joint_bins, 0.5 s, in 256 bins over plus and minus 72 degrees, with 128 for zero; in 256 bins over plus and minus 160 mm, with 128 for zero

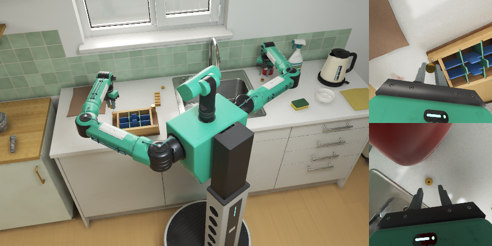R joints 116 92 -120 65 -90 87 -143, 393 -842 64, -2 0 -100, -90 -43 1, 40. L joints 93 27 -92 71 92 -90 -20, 717 163 120, 0 0 -100, -90 -43 0, 24. Torso joints 658. Base. Camera -728 727 1408, 57 -44 -70, -63 -78 -2

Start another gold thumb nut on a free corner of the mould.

128 128 128 128 128 128 128 93 126 128 125 129 128 132 130 0 128 128 128 128
